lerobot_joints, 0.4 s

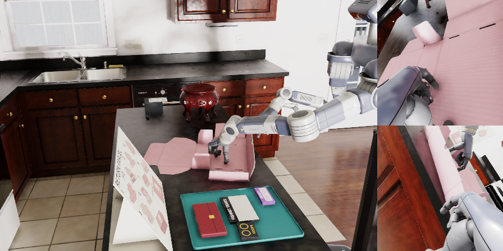R joints 104 30 -99 112 56 -68 -50, 411 -227 26, 21 -1 -98, 64 76 13, 48, tips 15 4 124, 15 90 124, 6 43 74, -10 40 66, -21 39 60. L joints 19 73 -97 51 100 -41 -32, 625 40 11, 0 0 -100, -56 83 0, 41, tips 15 -8 117, 15 -86 118, 6 -43 74, -10 -40 66, -21 -39 60. Torso joints 676. Base. Camera 615 1472 750, 10 -92 -37, -99 -10 -2
{"right_j1.pos": 104.3, "right_j2.pos": 29.6, "right_j3.pos": -98.6, "right_j4.pos": 112.2, "right_j5.pos": 56.5, "right_j6.pos": -68.0, "right_j7.pos": -50.3, "right_grip.pos": 50, "right_thumb_x.pos": 14.5, "right_thumb_y.pos": 3.7, "right_thumb_z.pos": 123.6, "right_index_x.pos": 15.2, "right_index_y.pos": 89.6, "right_index_z.pos": 124.2, "right_middle_x.pos": 6.0, "right_middle_y.pos": 43.1, "right_middle_z.pos": 73.7, "right_ring_x.pos": -9.8, "right_ring_y.pos": 40.0, "right_ring_z.pos": 66.0, "right_little_x.pos": -21.0, "right_little_y.pos": 38.8, "right_little_z.pos": 59.7, "left_j1.pos": 19.3, "left_j2.pos": 72.9, "left_j3.pos": -96.8, "left_j4.pos": 51.5, "left_j5.pos": 99.9, "left_j6.pos": -40.6, "left_j7.pos": -32.5, "left_grip.pos": 43, "left_thumb_x.pos": 14.9, "left_thumb_y.pos": -8.5, "left_thumb_z.pos": 117.1, "left_index_x.pos": 15.0, "left_index_y.pos": -85.8, "left_index_z.pos": 118.4, "left_middle_x.pos": 6.2, "left_middle_y.pos": -43.4, "left_middle_z.pos": 74.4, "left_ring_x.pos": -9.9, "left_ring_y.pos": -40.3, "left_ring_z.pos": 65.7, "left_little_x.pos": -21.5, "left_little_y.pos": -39.2, "left_little_z.pos": 59.5, "t1.pos": 675.7, "forward.pos": 0.0, "left.pos": 0.0, "turn_left.pos": 0.0}

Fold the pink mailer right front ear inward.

{"right_j1.pos": 98.8, "right_j2.pos": 27.8, "right_j3.pos": -93.9, "right_j4.pos": 109.2, "right_j5.pos": 53.3, "right_j6.pos": -66.5, "right_j7.pos": -46.1, "right_grip.pos": 50, "right_thumb_x.pos": 14.7, "right_thumb_y.pos": 3.7, "right_thumb_z.pos": 123.6, "right_index_x.pos": 15.3, "right_index_y.pos": 89.5, "right_index_z.pos": 124.2, "right_middle_x.pos": 6.0, "right_middle_y.pos": 43.1, "right_middle_z.pos": 73.8, "right_ring_x.pos": -9.8, "right_ring_y.pos": 40.0, "right_ring_z.pos": 66.0, "right_little_x.pos": -20.7, "right_little_y.pos": 38.8, "right_little_z.pos": 59.7, "left_j1.pos": 19.3, "left_j2.pos": 71.5, "left_j3.pos": -96.9, "left_j4.pos": 50.6, "left_j5.pos": 100.1, "left_j6.pos": -40.1, "left_j7.pos": -33.5, "left_grip.pos": 46, "left_thumb_x.pos": 18.9, "left_thumb_y.pos": -5.5, "left_thumb_z.pos": 118.1, "left_index_x.pos": 14.9, "left_index_y.pos": -84.6, "left_index_z.pos": 118.6, "left_middle_x.pos": 6.2, "left_middle_y.pos": -43.4, "left_middle_z.pos": 74.5, "left_ring_x.pos": -10.0, "left_ring_y.pos": -40.3, "left_ring_z.pos": 65.5, "left_little_x.pos": -20.9, "left_little_y.pos": -39.2, "left_little_z.pos": 59.3, "t1.pos": 674.9, "forward.pos": -0.1, "left.pos": -0.1, "turn_left.pos": 0.0}
